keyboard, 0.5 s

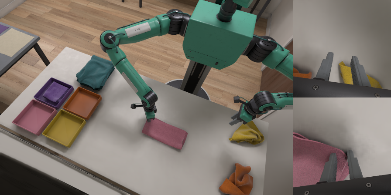R 53 1034 443, 2 99 -13, -22 14 97, 20. L 505 867 369, -25 97 -5, 52 18 84, 34. Base. Camera 1049, 3 86 50, 100 -4 0

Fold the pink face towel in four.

R> d1 r1 s5 x9
